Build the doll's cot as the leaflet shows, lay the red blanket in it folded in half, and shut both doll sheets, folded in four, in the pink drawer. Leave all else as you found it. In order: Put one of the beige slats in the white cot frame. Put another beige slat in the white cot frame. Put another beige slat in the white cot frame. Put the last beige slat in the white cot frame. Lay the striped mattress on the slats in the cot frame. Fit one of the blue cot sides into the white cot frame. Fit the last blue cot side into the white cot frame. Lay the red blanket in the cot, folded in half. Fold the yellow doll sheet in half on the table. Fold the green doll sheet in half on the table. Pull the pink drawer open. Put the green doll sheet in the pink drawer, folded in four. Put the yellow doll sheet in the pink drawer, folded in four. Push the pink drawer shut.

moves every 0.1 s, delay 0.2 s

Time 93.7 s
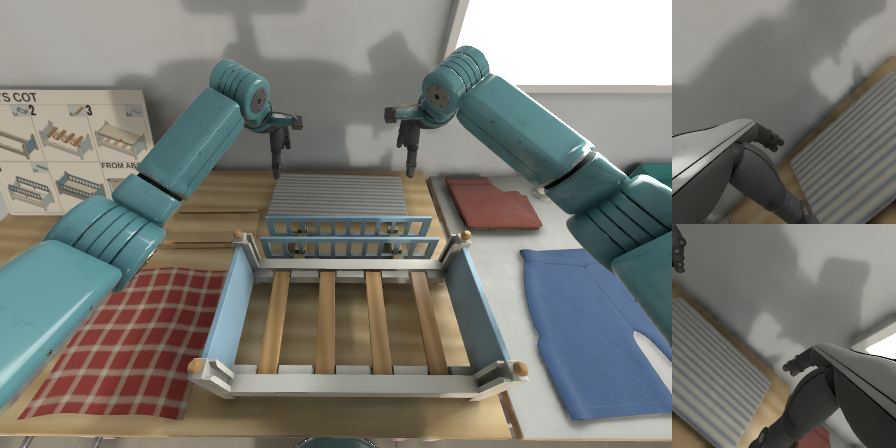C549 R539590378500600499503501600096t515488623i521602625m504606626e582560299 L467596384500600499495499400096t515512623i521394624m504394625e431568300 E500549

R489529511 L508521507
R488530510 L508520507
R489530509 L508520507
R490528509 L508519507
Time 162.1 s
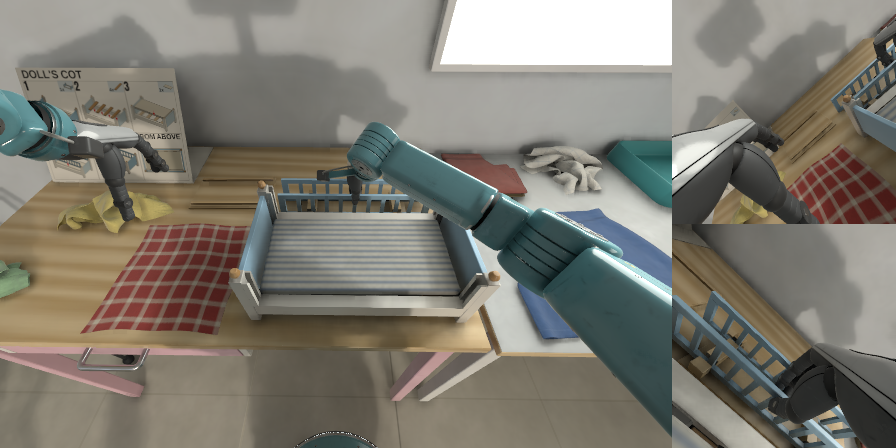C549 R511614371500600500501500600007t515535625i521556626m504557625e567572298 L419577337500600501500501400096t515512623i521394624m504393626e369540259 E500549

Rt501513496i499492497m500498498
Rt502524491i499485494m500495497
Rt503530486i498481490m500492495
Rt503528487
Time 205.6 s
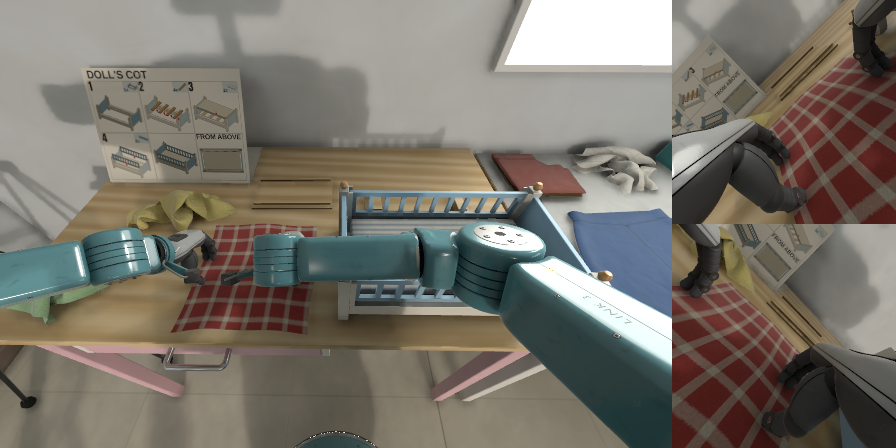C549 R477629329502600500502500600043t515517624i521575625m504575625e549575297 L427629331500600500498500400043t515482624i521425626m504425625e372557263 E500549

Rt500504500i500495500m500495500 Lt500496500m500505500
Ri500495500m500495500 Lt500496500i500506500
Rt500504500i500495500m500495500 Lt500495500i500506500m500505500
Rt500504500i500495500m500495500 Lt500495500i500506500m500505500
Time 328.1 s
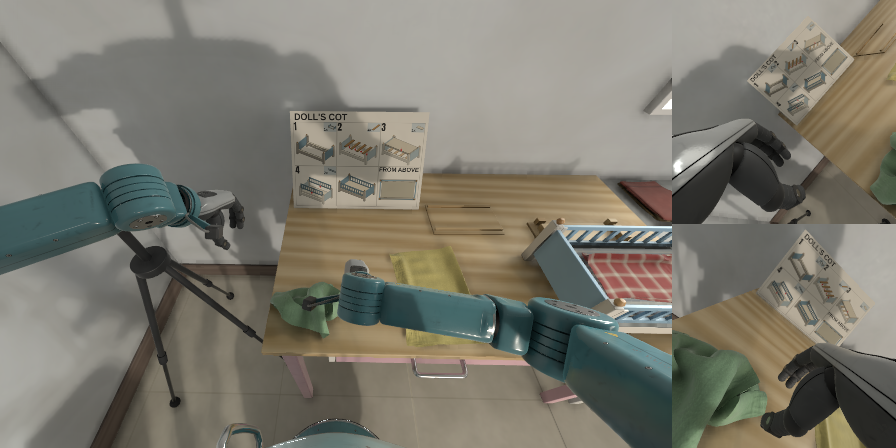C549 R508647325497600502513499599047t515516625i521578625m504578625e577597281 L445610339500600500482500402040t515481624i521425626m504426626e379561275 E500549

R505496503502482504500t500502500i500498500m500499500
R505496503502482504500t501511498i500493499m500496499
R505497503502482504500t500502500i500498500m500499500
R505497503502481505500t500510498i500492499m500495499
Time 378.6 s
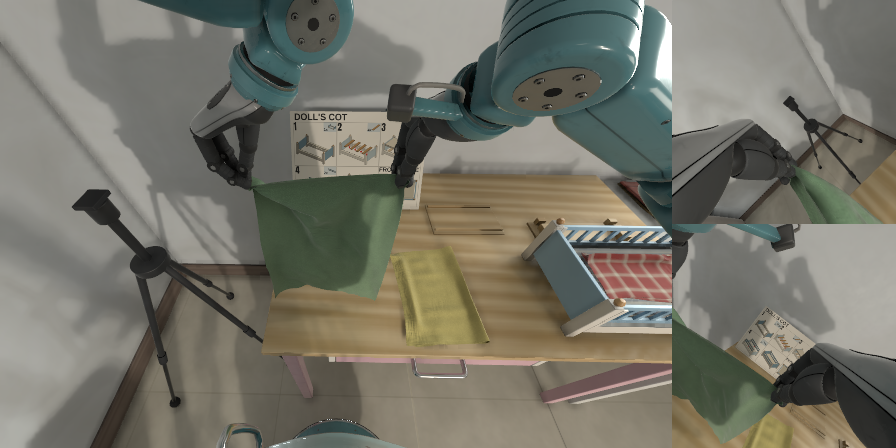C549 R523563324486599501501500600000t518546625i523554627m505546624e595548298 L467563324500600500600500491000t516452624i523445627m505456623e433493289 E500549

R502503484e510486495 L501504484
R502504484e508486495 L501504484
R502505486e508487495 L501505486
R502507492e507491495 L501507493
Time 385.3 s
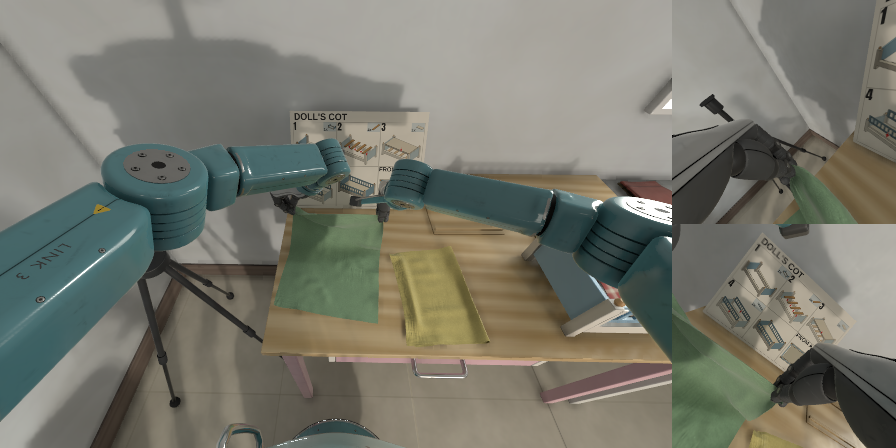C549 R528624361497600501515500599000t518546625i523554627m505546624e587566298 L472624370500599515597503477000t516452624i523446627m505456623e450554306 E500549

R498504478e504500498 L496503479496500501500
R497505479499500499500 L496505480496500501500
R498507479 L497507479496500500500
R498508479 L497508480496500500500
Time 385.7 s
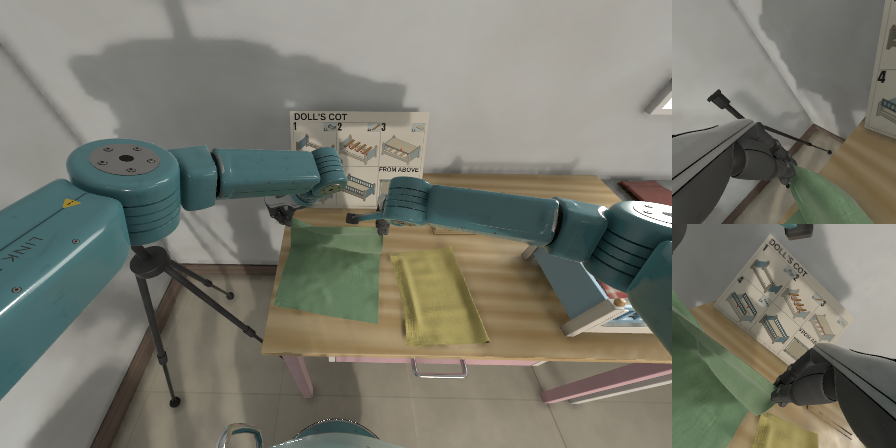C549 R527625352499600500514500599000t518546625i523554627m505546624e590566296 L470625361500600510597502477000t516452624i523446627m505456623e442553307 E500549

R498509480 L496509480496500500500
R498510480 L496510480496500500500
R497511480 L497511481496499500500
R497512481 L497513482496499500500
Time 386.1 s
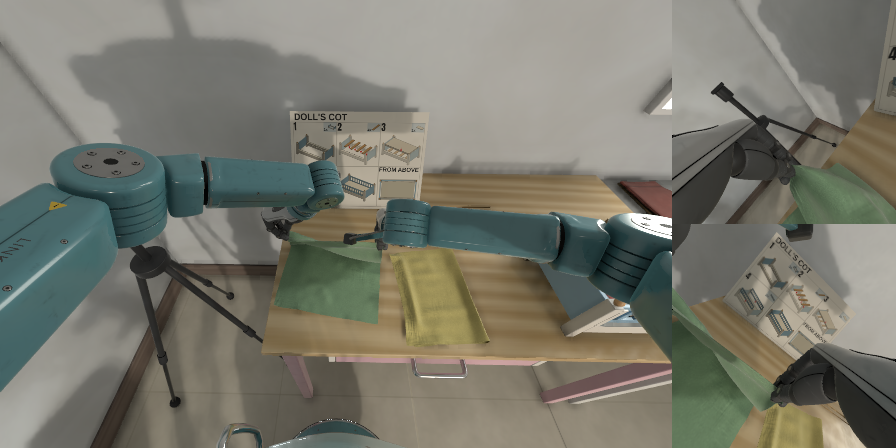C549 R526628345499600500514500599000t518546625i523554627m505546624e591569294 L469628353500600505597501476000t516452624i523446627m505456623e438554307 E500549

R498513482e500506497 L497514482497500500500
R498514483 L497514483
R498515484 L497515483
R498516484 L497516484e497506499
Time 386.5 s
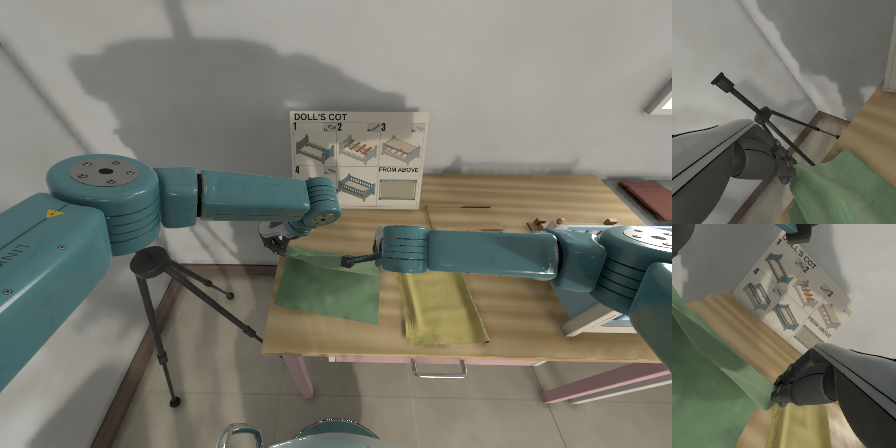C549 R525634336499600500514500599000t518546625i523554627m505546624e592573293 L468634344500600501597500477000t517451624i523444627m505456623e434557307 E500549

R498517485 L498517485499500500500
R498517486 L498518486
R498518486 L498519486
R498518487 L498519488
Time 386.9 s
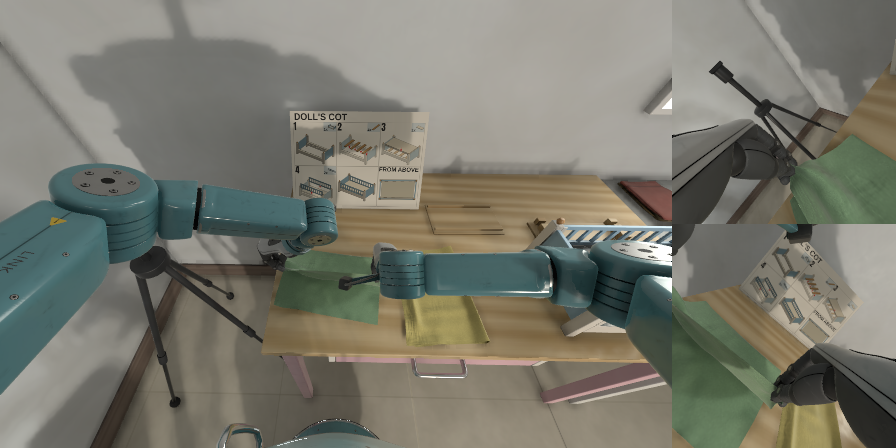C549 R524641329499600500514500599000t518546625i523554627m505546624e591577291 L467640338500600500597500477000t516450624i523444627m505457623e433560306 E500549

R499519488 L498519488
R499520490e496508496 L498519489
R499521490e495508497 L498520490
R499520491 L498520491
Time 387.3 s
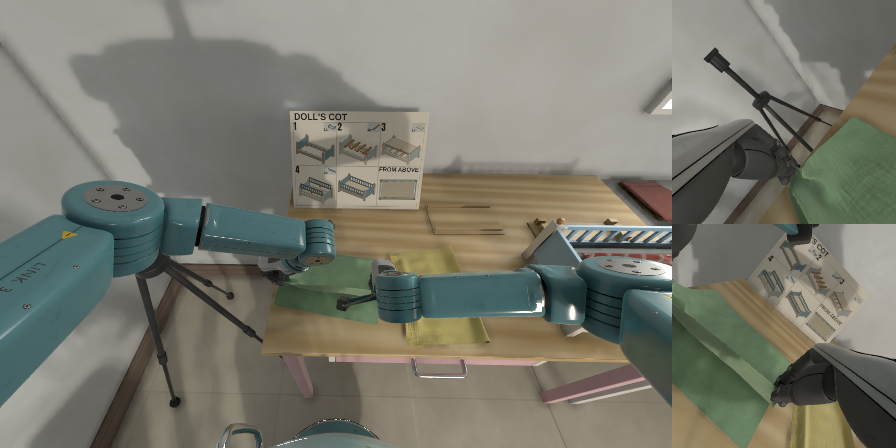C549 R523649324499600500514500599000t518546625i523554627m505546624e590582288 L466648332501600500597499477000t516450624i523444627m505457623e432565304 E500549

R499519491 L498519492
R499511494 L499512495
hold
hold
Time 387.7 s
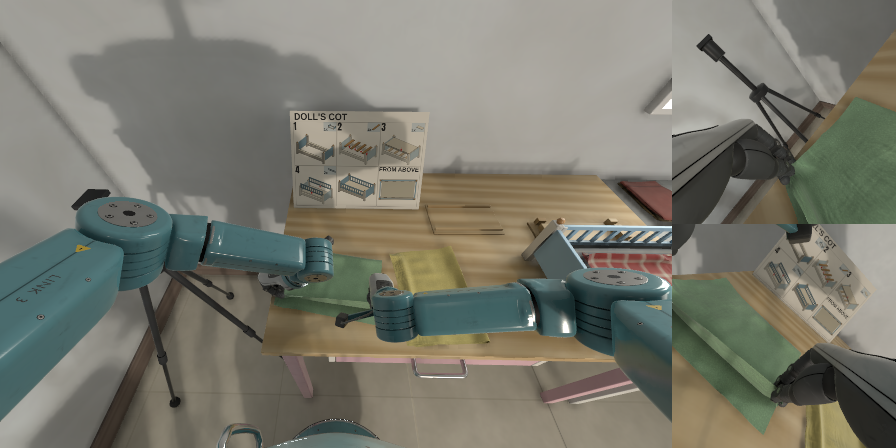C549 R522657320500600500514500599000t518546625i523554627m505546624e588585286 L465656329500600500597500477000t516450624i523444627m505457622e433570303 E500549

hold
R500501498 L499501498
R500502495 L498501495
R500502493 L497502494
R500502494 L497502494
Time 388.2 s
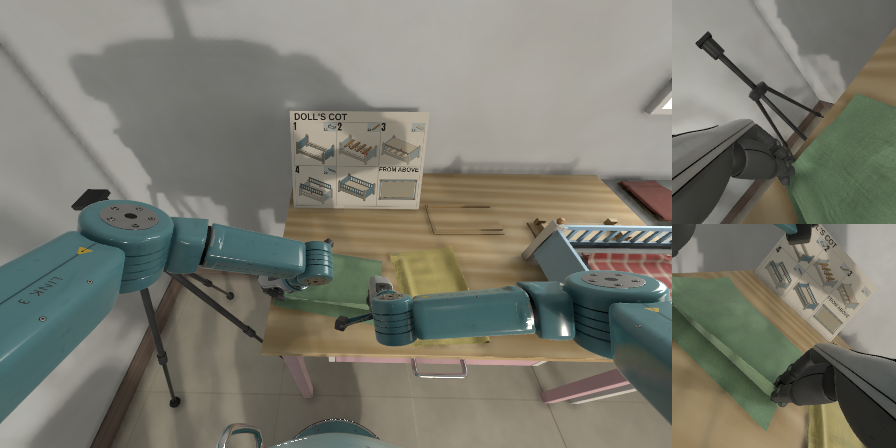C549 R522657319499600500514500599000t518546625i523554627m505546624e588586286 L465657328500600500597500477000t516450624i523444627m505457622e433571302 E500549

hold
R500501498
L499500500
hold
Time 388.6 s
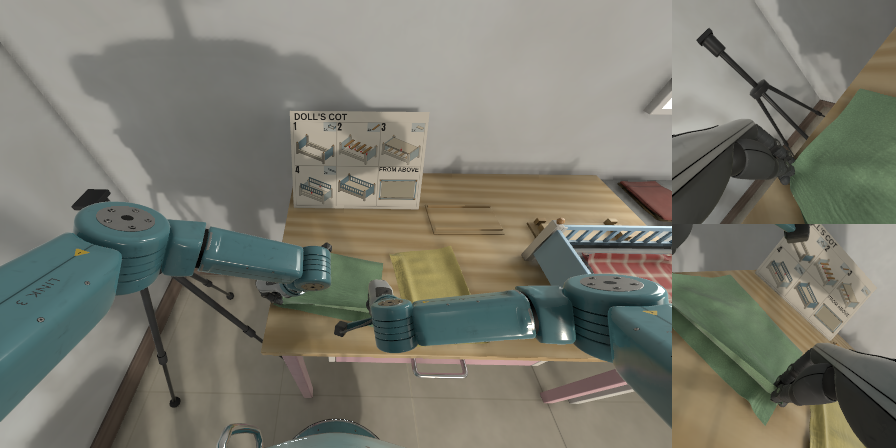C549 R522658317499600500514500599000t518546625i523554627m505546624e588587285 L465658326501600500597499477000t516450624i523444627m505457622e431571302 E500549

hold
Rt501526488i496480491m499495496 Lt503472485i495525488m500505497
Rt499508496i498493496m499506500 Lt501493496i497511495m499493501
Rt497487500i499507499m499516501 Lt499517501i498495498m499484502
Rt497477501i499512500m500523503 Lt499524501i498488499m499479503
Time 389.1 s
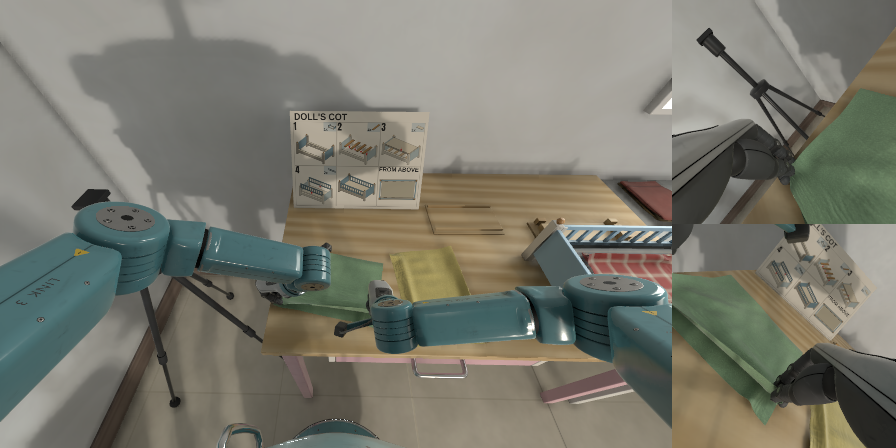C549 R522658317499600500514500599000t518547625i524555627m504544623e588587285 L464658326501600500597500477000t516450624i524444627m505457622e431571302 E500549

Rt497476499i498514498m500521501 Lt499526501i498485499m500479503
Rt499485499i498510499m500511500 Lt499520500i499490499m500483502
Rt500495499i498504499m500503500 Lt499507500i499498500m500493501
Rt500500501 Li500502500
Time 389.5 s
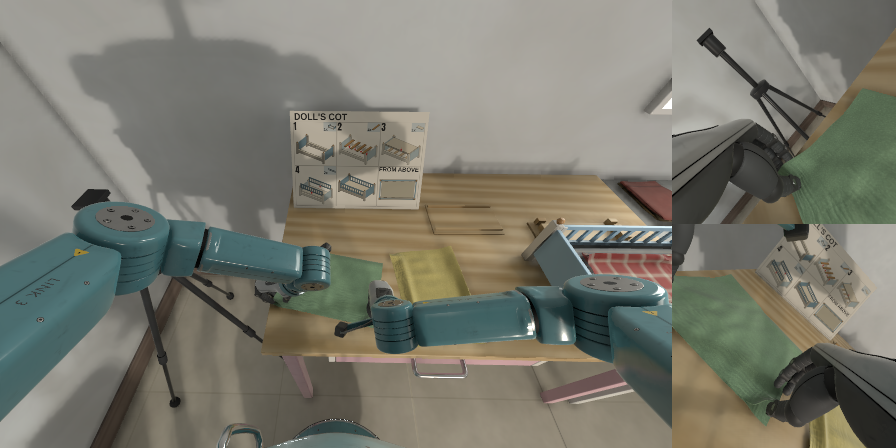C549 R522658317500600500515500599021t515529625i523565626m504565625e588587285 L464658326500600500597500477018t516468624i522434626m504438625e431571302 E500549

Rt500501501i500499501 Lt500499500m500501500
Rt500501500
Lt500499500
Ri500499500
hold
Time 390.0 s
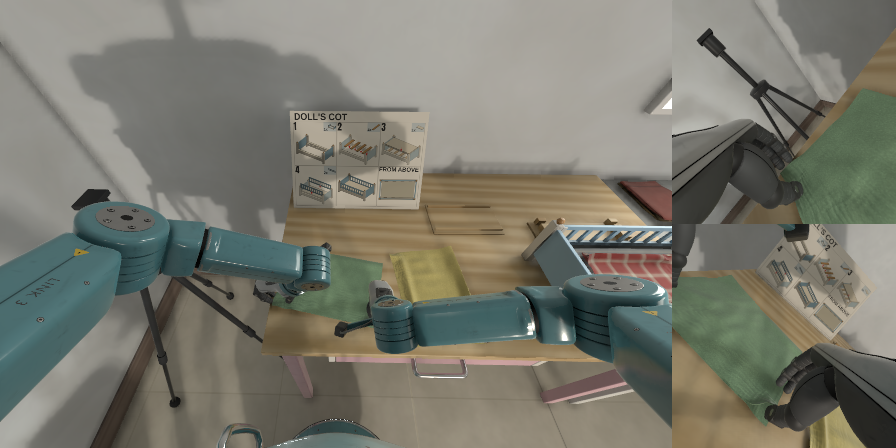C549 R522658317500600500514500599029t515525625i521569626m504568625e588587285 L464658326500600500597500477029t515476624i521431626m504431625e431571302 E500549

hold
R499497497 L498496499
R499493494 L497492497
R499491493 L496490496
R499491493 L496489497
R499488493 L496487497
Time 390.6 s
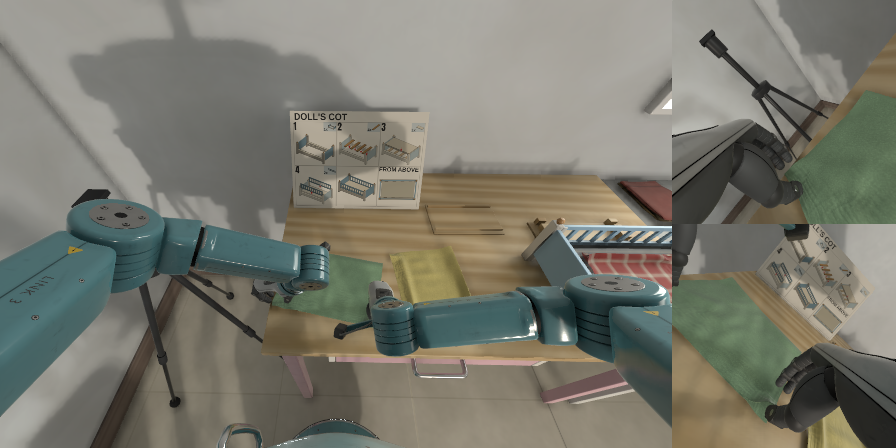C549 R522656315500600500514500599028t515525624i521568626m504568625e589587285 L464655325500600500597500477028t515475624i521431626m504431625e430571302 E500549

R499483493e501494504 L497484496
R499479494e502492506 L497481496
R499478495e502492505 L498479496
R500477496 L498478495
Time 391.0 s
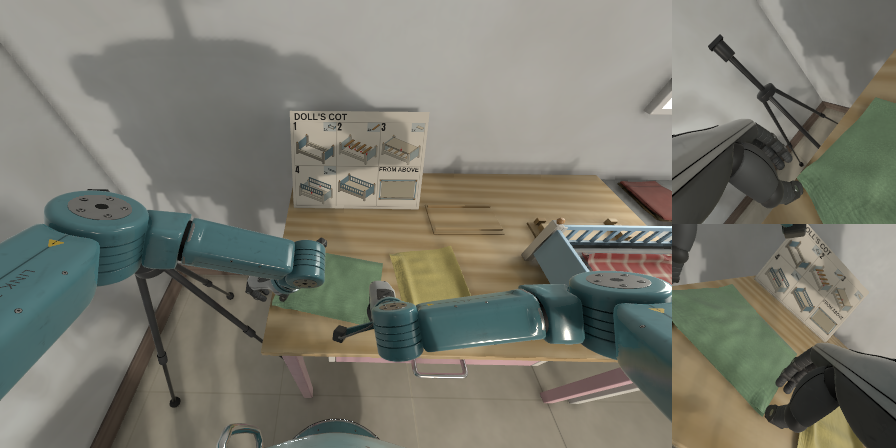C549 R521651313499600500514500599028t515525624i521568626m504568625e589586285 L462650324500600500597500477028t515475624i521431626m504431625e426567303 E500549

R500478496 L498479496
R500486497 L499487497
hold
hold
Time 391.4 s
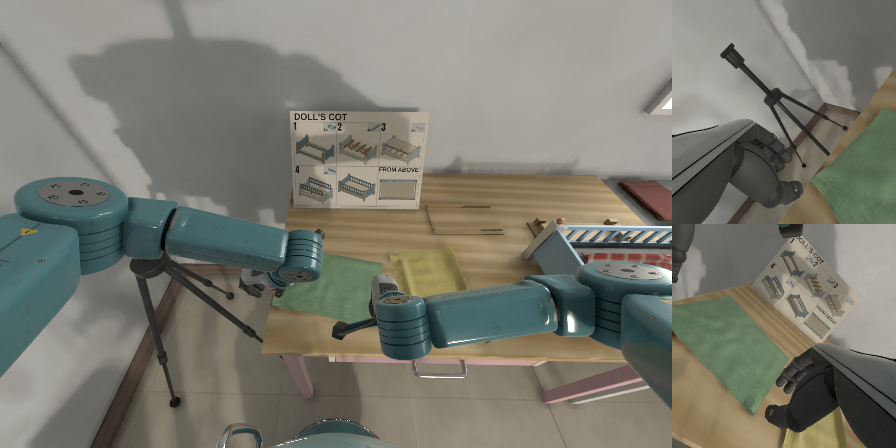C549 R521641311499600500514500599028t515525624i521568626m504568625e590583287 L461641322501600500597500477028t515475624i521431626m504431625e423563304 E500549

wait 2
L500500500 B499500500
B491500500
B476500500
B461500500
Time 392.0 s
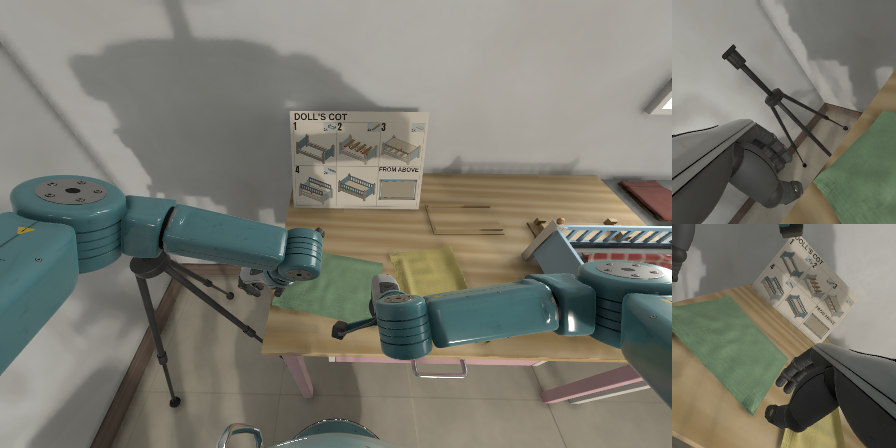C549 R521640310500600500514500599028t515525624i521568626m504568625e590583287 L461640322500600500597500477028t515475624i521431626m504431625e422562304 E500549

B451500500
B451500500
B458500499
R500501502 B472500499
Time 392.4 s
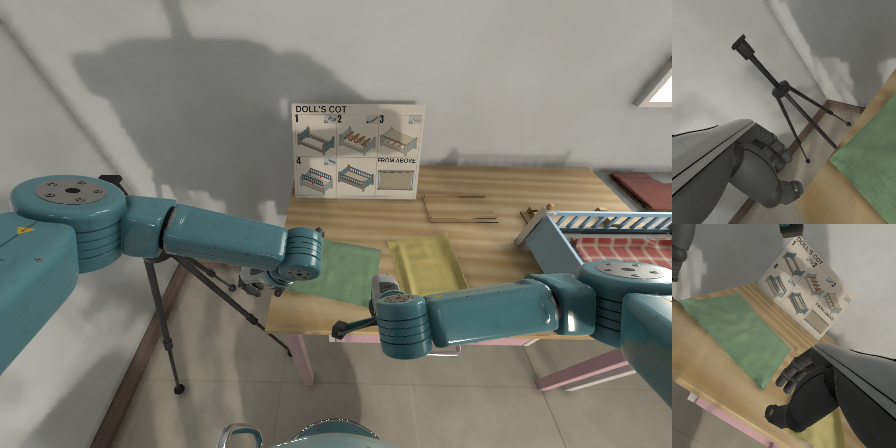C549 R521640310500600500514500599028t515525624i521568626m504568625e590583284 L461640322500600500597500477028t515475624i521431626m504431625e422562301 E500549

B489500500
hold
hold
hold
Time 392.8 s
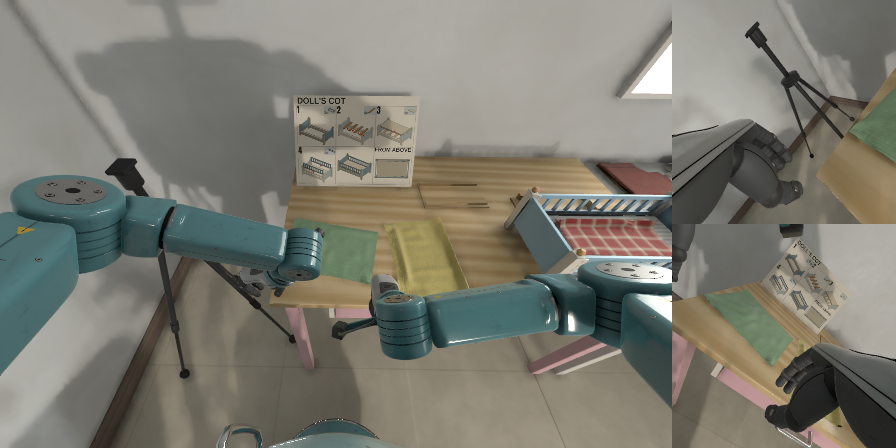C549 R521640311500600500514500599028t515525624i521568626m504568625e590583288 L461640322500600501597500477028t515475624i521431626m504431625e422562305 E500549

hold
hold
hold
hold
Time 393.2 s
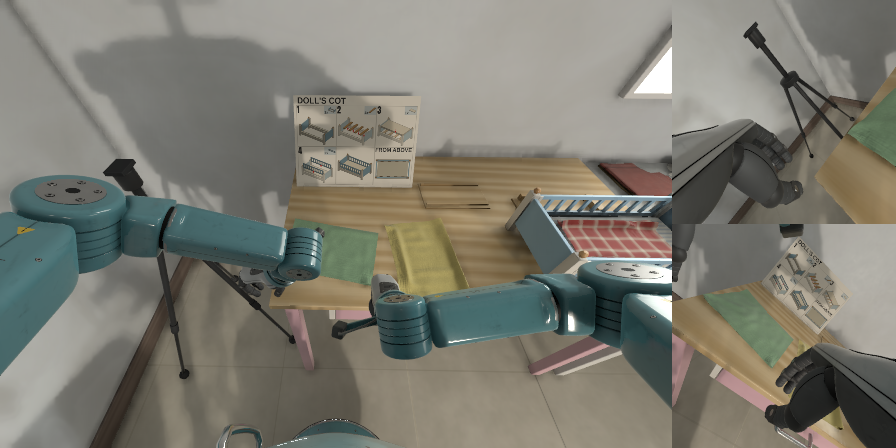C549 R521640311500600500514500599028t515525624i521568626m504568625e590583288 L461640322500600500597500477028t515475624i521431626m504431625e422562304 E500549

R500499500 L500499500
Re500503502 Le498502502
R500499500e501507504 L500499500e497504503
Re501510505 Le496507504
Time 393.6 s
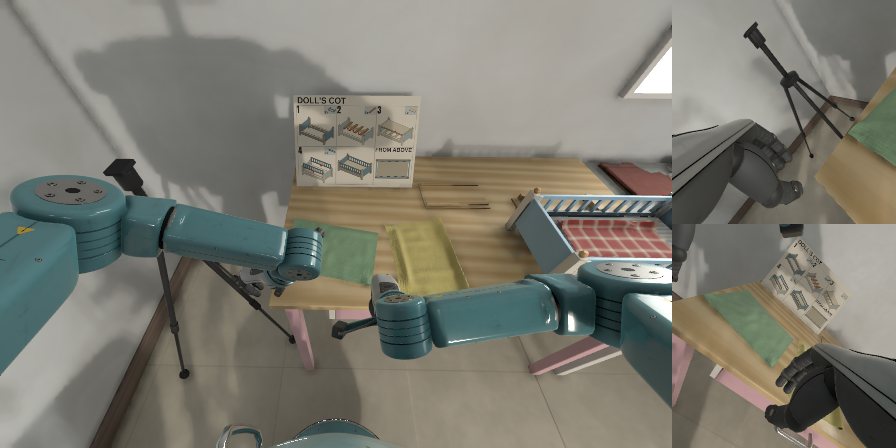C549 R521640311500600500514500599028t515525624i521568626m504568625e590583287 L461640322500600500597500477028t515475624i521431626m504431625e422562304 E500549

Re500511506 Le496507504
Re500512507 Le496509505
Re500514508 Le495510506
Re499516509 Le495511506
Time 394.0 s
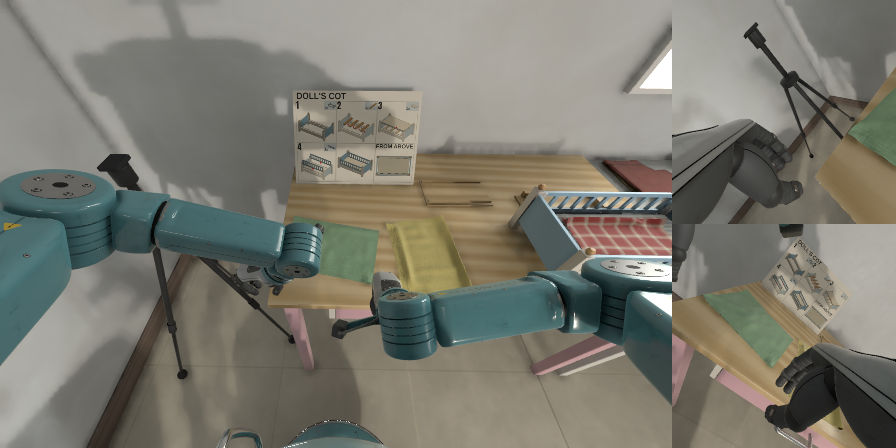C549 R521635309500600500514500599028t515525624i521568626m504568625e591581288 L461635320500600500597500477028t515475624i521431626m504431625e421560304 E500549

Re498516510 Le496512507
Re498516511 Le496512507
Re497517511 Le496512507
Re496517510 L500500500e497512507
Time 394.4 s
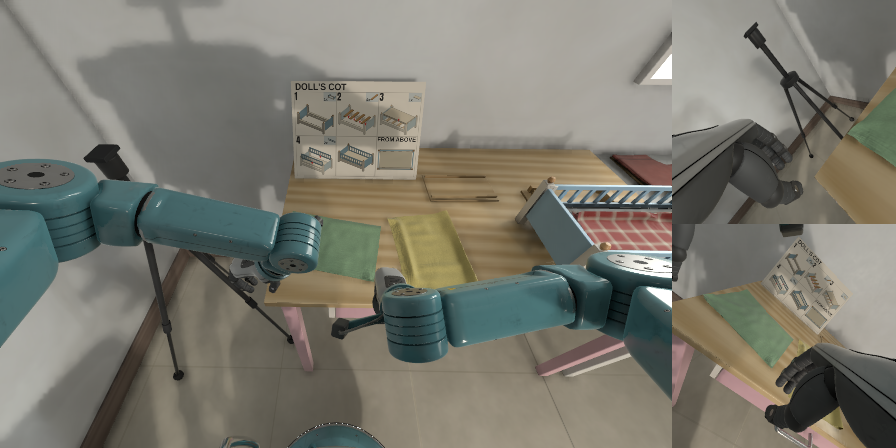C549 R521628307499600500514500599028t515525624i521568626m504568625e591580289 L461628318501600500597500477028t515475624i521431626m504431625e419557304 E500549

Re496515510 Le497511506
R500501500e496513509 Le498510505
Re497511507 L500501500e499507504
Re497508505 Le500504504
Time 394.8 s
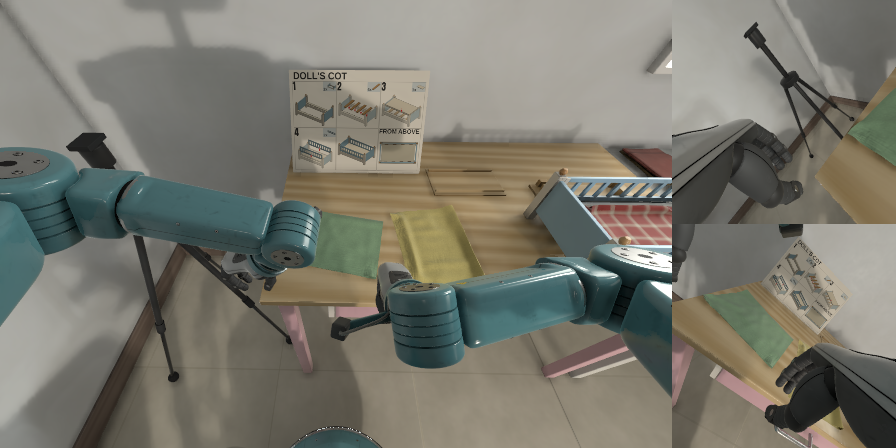C549 R521618303499600500514500599028t515525624i521568626m504568625e589577289 L461617314500600500597500477028t515475624i521431626m504431625e417552303 E500549

L500501500
hold
hold
hold
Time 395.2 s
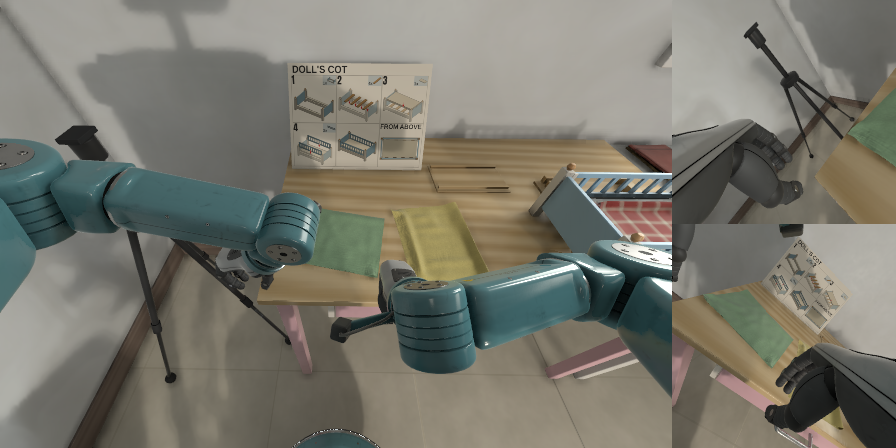C549 R521614301499600500514500599028t515525624i521568626m504568625e588577290 L461613313500600500597500477028t515475624i521431626m504431625e417550302 E500549

hold
R500501500
hold
R502503499t500496500i500504499m500504500 L501500501500504500500t500505500i500495500m500495500e501495502
R506507498502498500500 L502500504500511500500t500509500i500491500m500491500e500490502
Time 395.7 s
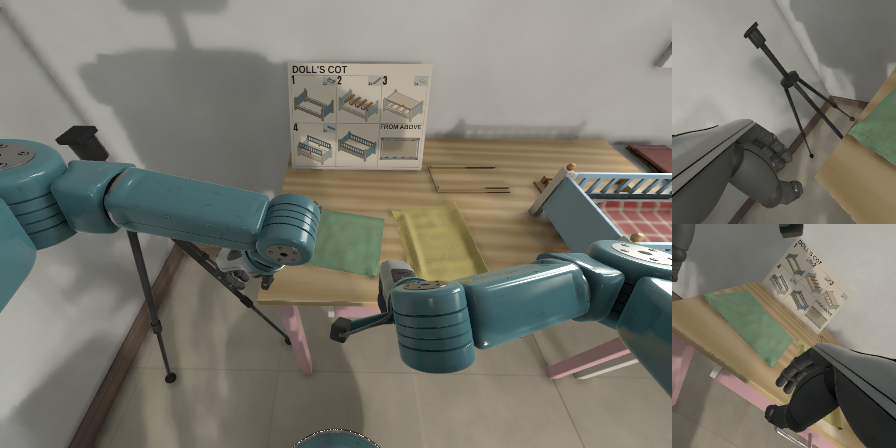C549 R521614301500600500514500599028t515525624i521568626m504568625e588577290 L461614313500600500597500477028t515475624i521431626m504431625e417550302 E500549

R509511497503497500500i500504500 L503499507500516500500e498488501
R510512497503497500500 L503498508500519500500e496490499
R509513496503497500500 L503499507500519500500
R509513496503497500500 L502499508500519500500
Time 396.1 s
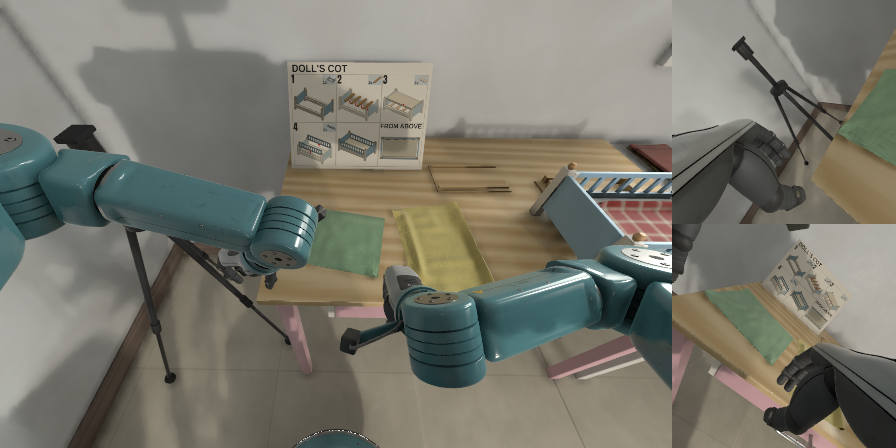C549 R523616300500600503512497599036t515521624i521572625m504572625e591577288 L462613314500600500592500461044t515482624i521423626m504423625e417546303 E500549

R510513497502498499500e513499493 L502499508500519500500
R510512497502498499500e513498493 L503499508500519500500
R510512497503497500500e513499491 L503499508500519500500
R510512496503497500500 L503499507500519500500
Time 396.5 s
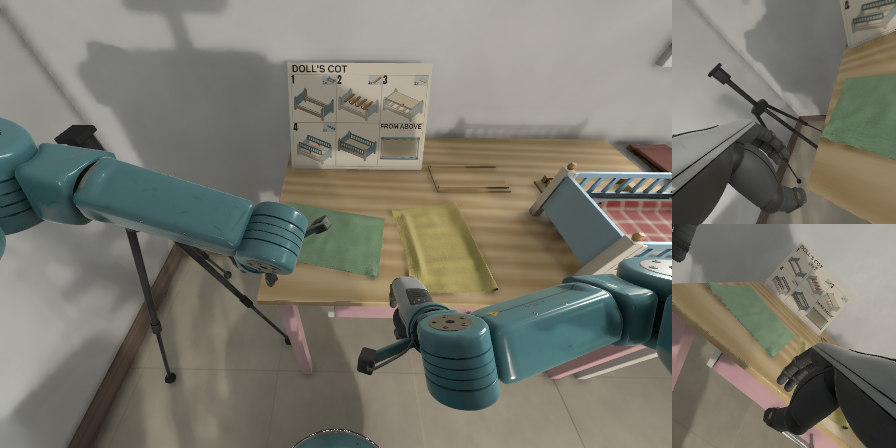C549 R528622299500600506508494599036t515521624i521573626m504572625e597577285 L463612318500600500577500436046t515484624i521423626m504423625e414543302 E500549

R511512497503497500500 L503499507500519500500
R511512497503497500500 L502499508500519500500
R511511497503498500500 L502499508500519499500e489493494
R509509497505499500500 L503499507500519499500e489491494
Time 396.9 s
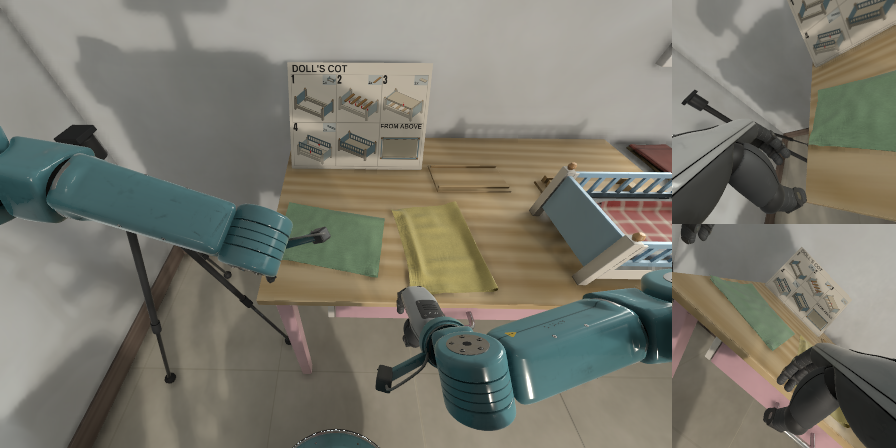C549 R532627298500599511503489599036t515521624i521573626m504572625e603577280 L464612321500600499556500417046t515484624i521423626m504423625e411540301 E500549

R509508497506499500500 L503499507500519500500
R509509497506499500500 L503499507500519500500
R509508498507499500500 L503499507501518500500
R508507498507500500500 L503499507501518499500
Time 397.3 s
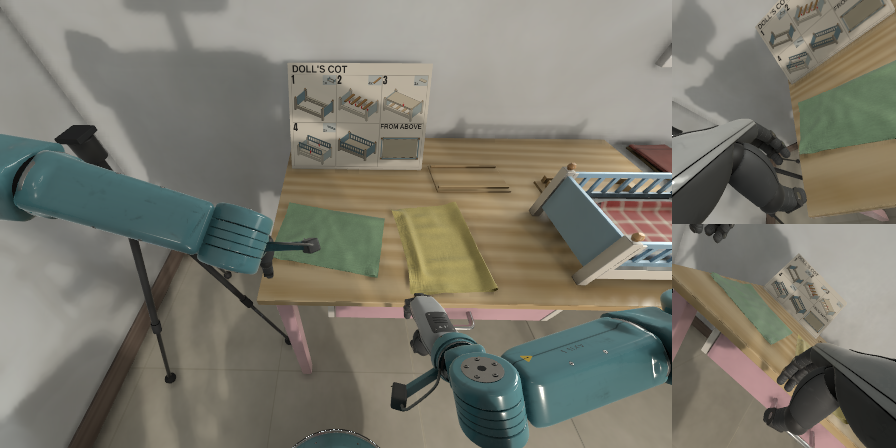C549 R536631297500598518501482598036t515521624i521573626m504572625e607578276 L466612324499600499531500405046t515484624i521423626m504423625e406537298 E500549

R507506497508500500500 L504499507500519499500
R507506497508500500500 L504499507500519500500e491494494
R508506497508500500500 L504499507500519500500e492494494
R508506498508500500500 L505499506500519500500e491495494
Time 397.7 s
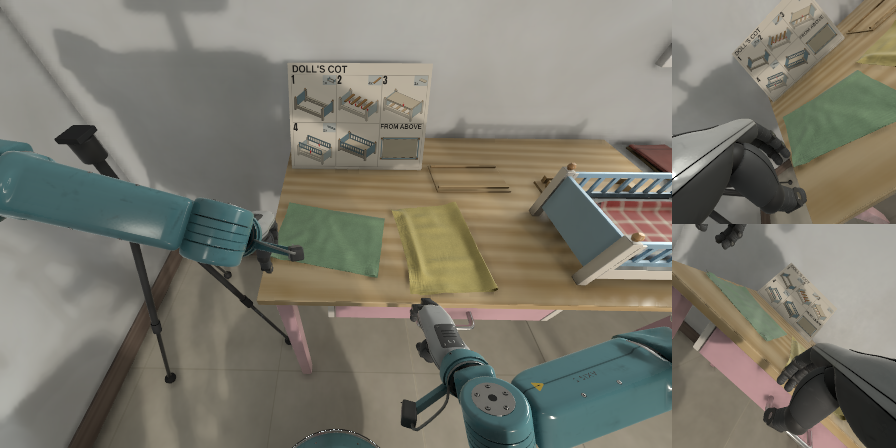C549 R539634296500596529501471596036t515521624i521573626m504572625e610579271 L467611327500600500504500400046t515484624i521423626m504423625e401536295 E500549

R508505498508500500500 L505499506500519499500e492496494
R508505498508500500500 L505500506500519500500
R508506498508500500500 L505500506500519500500
R508506498508500500500e504506487 L505500505500519500500
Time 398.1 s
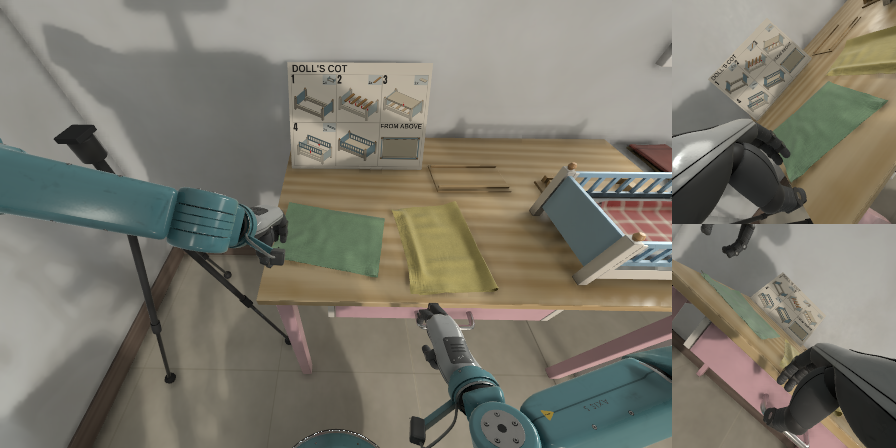C549 R543635296500592540501460592036t515521624i521573626m504572625e611581268 L469611329500600500476500403046t515484624i521423626m504423625e397533293 E500549

R508506498508500500500e505506485 L506499505500519499500
R508505498508500500500e504506485 L507499505500518499500
R508505498508500500500e503505487 L507500505500518500500
R509506498508500500500e503505488 L507500505500519500500
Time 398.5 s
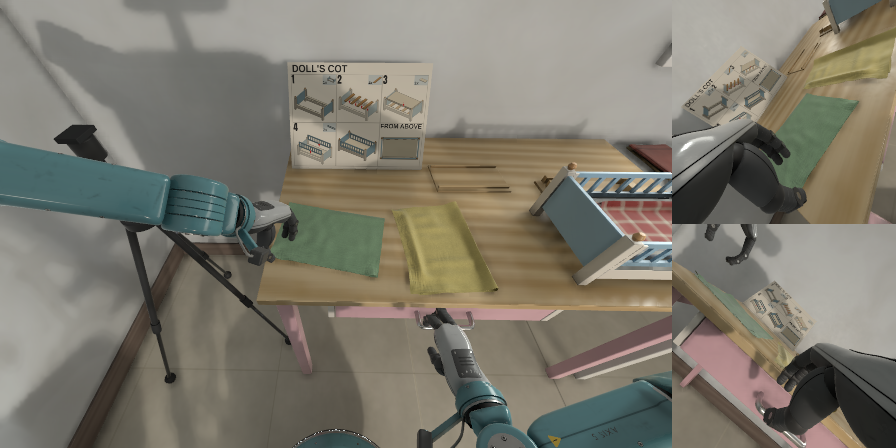C549 R546638295500586550501450586036t515521624i521573626m504572625e613583263 L472611332500600500450500413046t515484624i521423626m504423625e395532292 E500549

R509506498508500500500e502505488 L507500505500519500500e504495502
R508505498508500500500e502505488 L507500505500519500500e502502502
R508505497508500500500e501505489 L507500504500519500500e502506502
R508506497508500500500e500505489 L507500504500519500500e504504503
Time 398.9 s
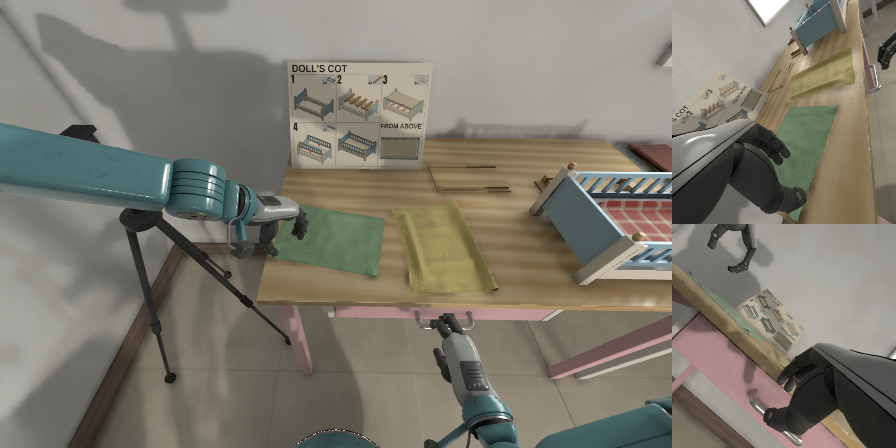C549 R550640295500580560501440580036t515521624i521573626m504572625e614585257 L475611334500600500428500430046t515484624i521423626m504423625e397529292 E500549

R508506498508500500500e500505491 L507500505500519500500e506503504
R508506498508500500500 L507500505500519500500
R508506498508500500500 L508500504500520500500
R508505498508500500500 L508500504500520500500
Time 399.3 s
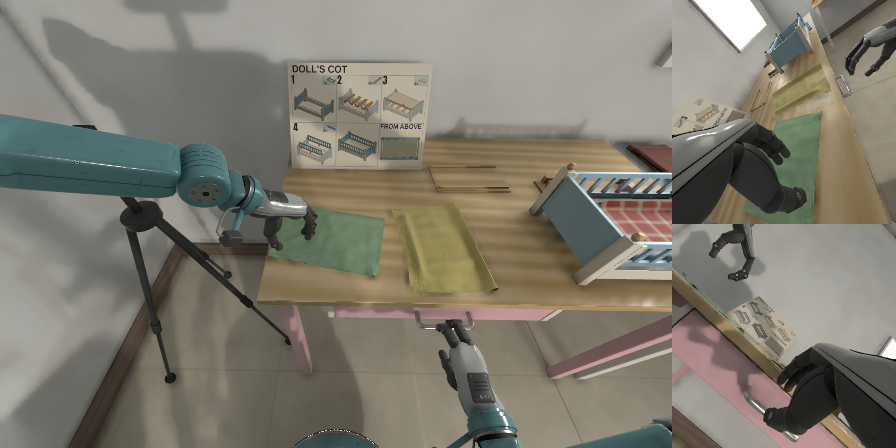C549 R553642294500573568501432573036t515521624i521573626m504572625e615587253 L477611335500600500414500450046t515484624i521423626m504423625e399531294 E500549

R508506498508500500500e498506491 L507500504500519500500
R508506499508500500500e498507489 L507500504500519500500
R508506498508500500500e498507490 L507500504501519500500
R508506498508500500500e497507492 L507501504501519500500
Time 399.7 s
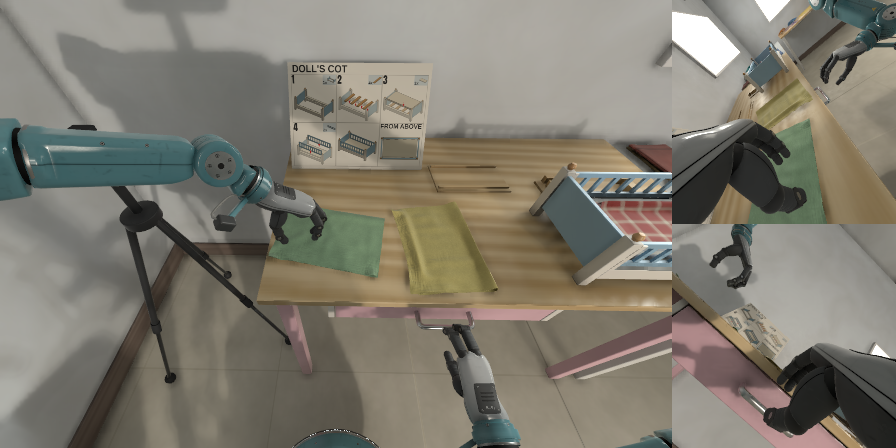C549 R557644293500563577500423563036t515521624i521573626m504572625e614589250 L481611337500600500402500479046t515484624i521423626m504423625e401538296 E500549

R508506498508501500500e496507492 L507500504500519500500
R509506498508501500500e496507492 L508500504500520500500
R507504499506500500500e497505493 L506500503500516500500
L503500502500508500500
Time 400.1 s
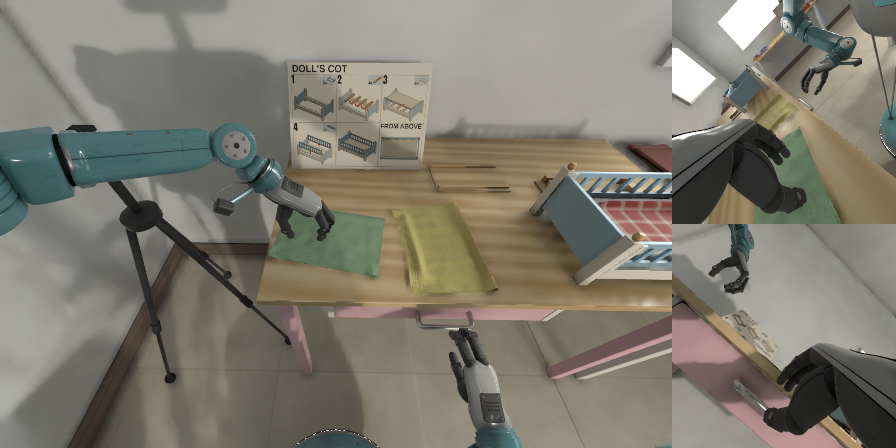C549 R560646293501554584501416554036t515521624i521573626m504572625e613592246 L484611339500600500400500507046t515484624i521423626m504423625e407544299 E500549

R501501500501500500500
hold
R500500500
hold
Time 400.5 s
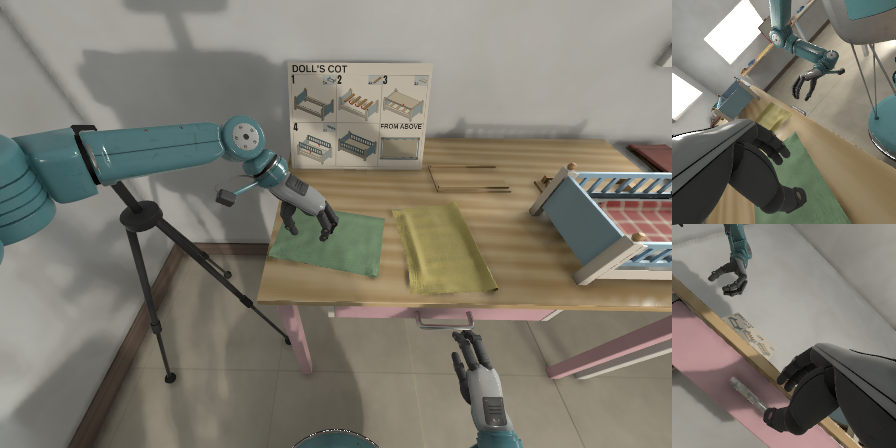C549 R561647293500550587500413550036t515521624i521573626m504572625e612594245 L485611340500600500402500518046t515484624i521423626m504423625e411546301 E500549

hold
hold
L499501501
hold
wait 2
